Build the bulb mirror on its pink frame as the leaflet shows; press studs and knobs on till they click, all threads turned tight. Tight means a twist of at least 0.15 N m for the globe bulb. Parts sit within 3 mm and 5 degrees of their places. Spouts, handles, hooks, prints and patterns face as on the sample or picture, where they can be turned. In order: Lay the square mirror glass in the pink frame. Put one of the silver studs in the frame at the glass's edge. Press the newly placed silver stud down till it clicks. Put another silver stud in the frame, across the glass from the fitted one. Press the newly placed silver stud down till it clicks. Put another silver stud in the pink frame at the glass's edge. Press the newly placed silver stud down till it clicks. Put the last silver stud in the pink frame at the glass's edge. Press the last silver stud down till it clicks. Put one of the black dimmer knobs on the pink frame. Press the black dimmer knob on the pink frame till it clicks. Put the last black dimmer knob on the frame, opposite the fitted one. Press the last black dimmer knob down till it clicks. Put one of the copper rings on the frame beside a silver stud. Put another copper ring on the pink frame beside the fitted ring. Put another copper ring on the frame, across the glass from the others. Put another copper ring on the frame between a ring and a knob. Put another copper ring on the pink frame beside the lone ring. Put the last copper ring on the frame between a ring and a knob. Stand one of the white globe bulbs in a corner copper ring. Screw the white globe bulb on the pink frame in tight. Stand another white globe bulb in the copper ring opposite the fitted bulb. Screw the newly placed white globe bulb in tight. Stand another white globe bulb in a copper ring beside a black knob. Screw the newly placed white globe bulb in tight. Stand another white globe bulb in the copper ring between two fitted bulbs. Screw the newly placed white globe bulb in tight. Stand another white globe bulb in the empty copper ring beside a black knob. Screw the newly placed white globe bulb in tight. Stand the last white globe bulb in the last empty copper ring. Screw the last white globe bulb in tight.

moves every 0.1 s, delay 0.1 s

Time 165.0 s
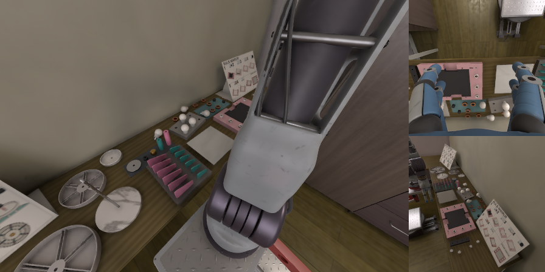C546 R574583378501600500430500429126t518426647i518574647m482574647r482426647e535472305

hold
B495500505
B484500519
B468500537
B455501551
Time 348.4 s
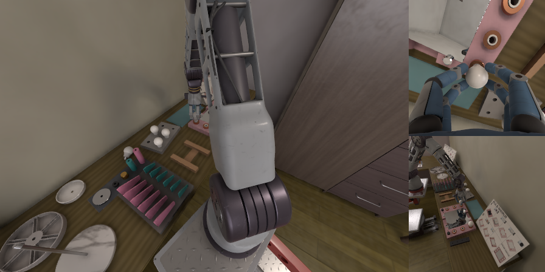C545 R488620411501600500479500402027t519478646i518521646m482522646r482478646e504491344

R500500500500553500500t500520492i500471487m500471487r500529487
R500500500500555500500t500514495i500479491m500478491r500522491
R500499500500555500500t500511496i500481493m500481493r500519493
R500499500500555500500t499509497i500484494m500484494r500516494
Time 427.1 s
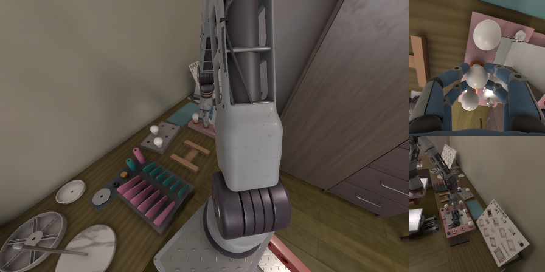C545 R504621401501600500551500586024t519480646i518520646m482521646r482480646e512486339

R500501500500556500500t500502499i500497499m500497499
R500501500500556500500t500501499i500498499m500498499r500502499
R500501500500555500500i500499500m500499500r500501500
R500501500500555500500i500498499m500498499r500503499
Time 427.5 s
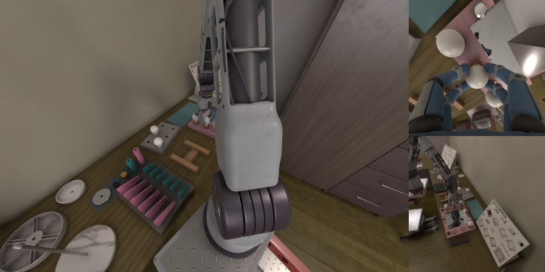C545 R504621401501600500598499519025t519479646i518520646m482521646r482480646e512486340

R500500500500556500500t500505499i500493498m500493498r500508498
R500500500500556500500t500508497i500488496m500488496r500512496
R500500500500556500500t500508497i500487496m500488496r500513496
R500500500500556500500t500507498i500489497r500511497
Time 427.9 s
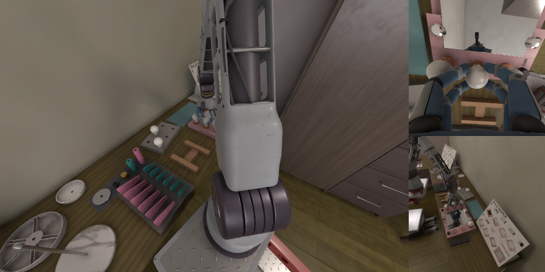C545 R504621401500600500580500440023t519481646i518520646m482520645r482481646e512486340

R500500500500552499500t500505498i500491497m500491497r500510497
R500500500500532499500r500509497
R500500500500511500500t499504499i500493498m500493498r500508498
hold
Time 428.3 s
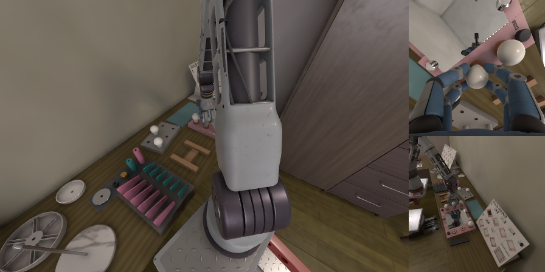C545 R504621401501600500532500405023t519480646i518519646m482520645r482481646e512486340

hold
Rt500502499i500496499m500497499r500504499
Rt501500500i500499500m500499500r500501500
R500500500500499500500i500501500m500501500r500499500
R500500500500494500500t500499500
R500500500500475500500i500501500m500501500r500499500
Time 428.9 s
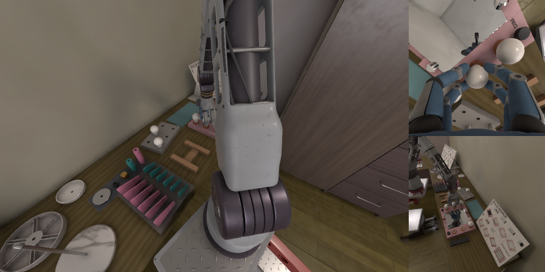C545 R504621401501600500534500406026t520479646i518521646m482521646r482479646e512486340

R500500500500455500500t499498500i500501500m500501500r500499500
R500500500500446500500t500496500i500504500m500504500r500496500
R500500500500444500500t500495499m500505499
R500500500500444500500t500497500m500503500r500498500
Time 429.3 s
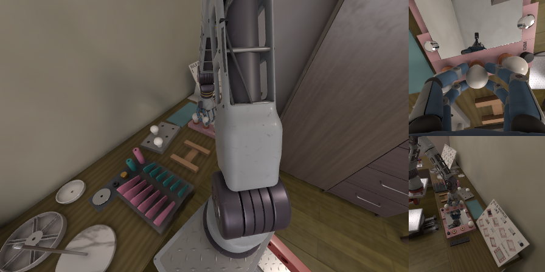C545 R504621401501600500584499447031t519476646i518524646m482524646r482476647e512486340

R500500500500444500500i500502500r500498500
R500500500500444500500t500499501m500501501r500498500
R500500500500444500500i500501500
R500500500500444500500i500501500
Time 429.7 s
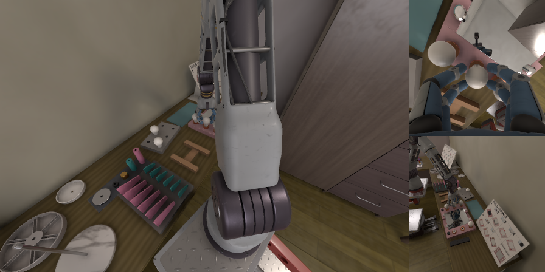C545 R504621401501600500596499528036t519474646i518526646m482526646r482474647e512486339

R500500500500444500500
R500500500500444500500
R500500500500444500500
R500500500500444500500
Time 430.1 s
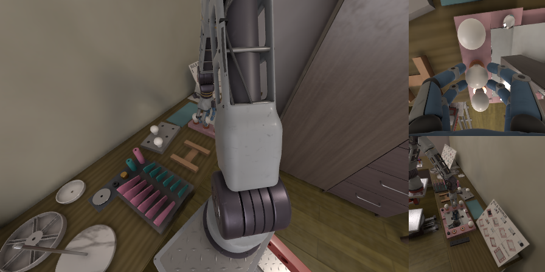C545 R503621401501600500533499594038t519473646i518527646m482527646r482473647e512486339

R500500500500444500500
R500500500500444500500
R500500500500444500500
R500500500499444500500
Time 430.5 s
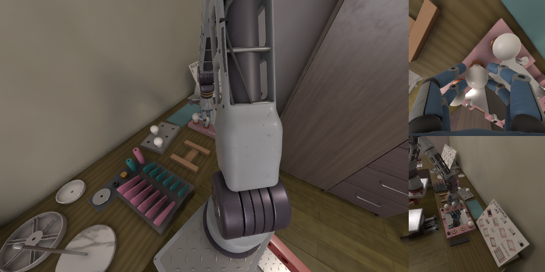C545 R503621401500600501461500592038t519473646i518527646m482527646r482473647e512486339

R500500500499444500500
R500501500500444500500
R500500500500444500500
R500500500500444500500
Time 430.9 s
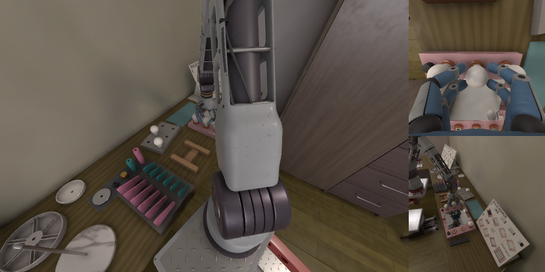C545 R504621401500600500405500532038t519473646i518527646m482527646r482473647e512486340

R500500500500444500500
R500500500500444500500
R500500500500444500500
R500500500500444500500
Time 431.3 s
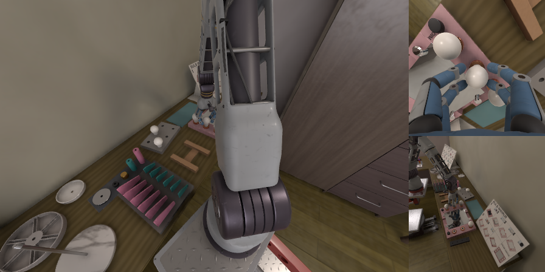C545 R503621401500600500419500442038t519473646i518527646m482527646r482473647e512486340

R500500500500444500500
R500500500500444500500
R500500500500448500500
R500500500500468500500
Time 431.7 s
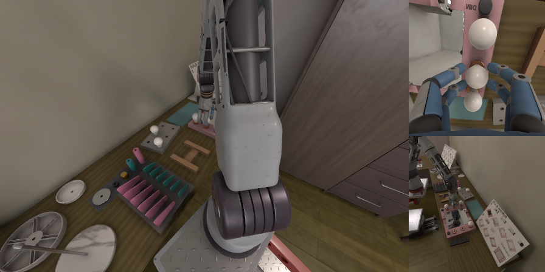C545 R504621401501600500478500402038t519473646i518527646m482527646r482473647e512486340

R500500500500489500500
R500500500501498500500
hold
hold
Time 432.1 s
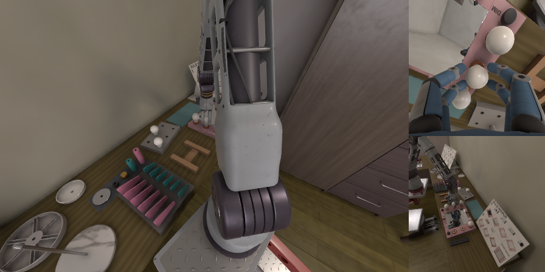C545 R503621401501600501497501400038t519473646i518527646m482527646r482473647e512486339

Rt499501500i500499500m500499500r500502500
R500499500499501500500t499505500i500495500m500496500r500505500
R500499500499502500500
R500500500500506500500t500504500m500496500r500504500
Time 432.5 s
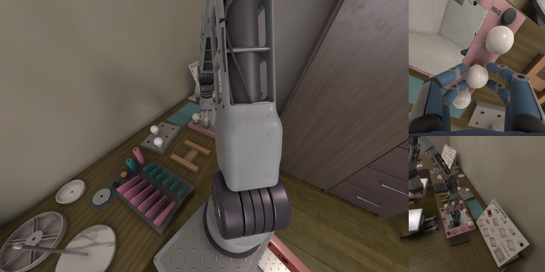C545 R503621401501600500496500400031t518477646i518524646m482524646r482477647e512486339

R500500500500525500500t500503499i500496499m500496499r500505499
R500500500500545500500t500511497i500485495m500485496r500516495
R500500500500554500500t500516494i500478491m500479492r500522491
R500500500500555500500t500513495i500482493m500482493r500518493
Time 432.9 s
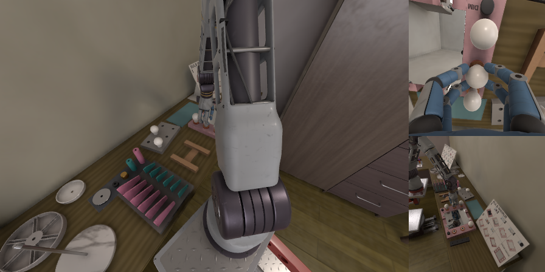C545 R503621401501600500443500418024t518480646i518520646m482520646r482481646e512486340

R500500500500556500500t500511496i500484495m500485495r500516494
R500499500500556500500t500509497i500486495m500487496r500514495
R500499500500556500500t500508497i500487496m500489496r500512496
R500499500500556500500t500507498i500489497m500491497r500510497
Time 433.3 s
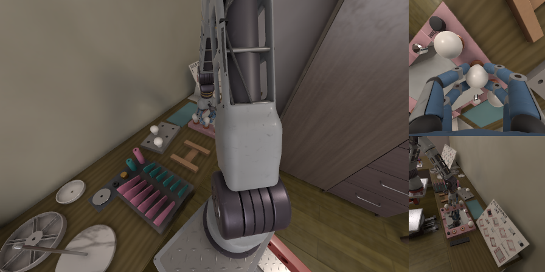C545 R504621401501600500401501487023t519480646i518520646m482519645r482481646e512486340

R500499500500556500500t500506498i500491497m500492497r500509497
R500499500500556500500t500505498m500493498r500508497
R500500500500556500500i500492498m500494499r500507498
R500500500500556500500t500505499i500493498
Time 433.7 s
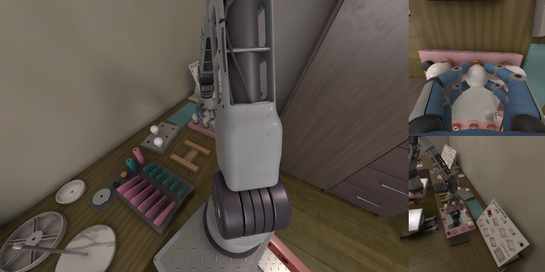C545 R504621401501600500424500566024t519480646i518520646m482520646r482480646e512486340

R500499500500556500500m500494498
R500500500500556500500i500492497r500508497
R500500500500556500500i500493498
R500500500500556500500t500504499i500495499m500496499r500506498
